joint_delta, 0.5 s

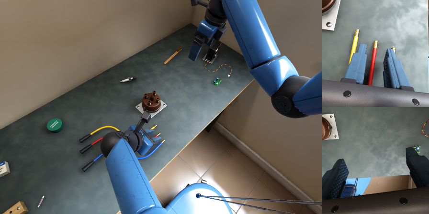R joints 15 16 101 0 -110 158, 527 -334 247, 13 -3 -99, 12 -99 4, 94. L joints -16 13 55 46 -64 85, 456 -46 30, -2 -67 -74, -100 2 0, 30. Torso joints 832. Camera 267 164 676, 35 -42 -84, -69 -72 7

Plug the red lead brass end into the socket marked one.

R500503494500502500500 L500526427519531460470
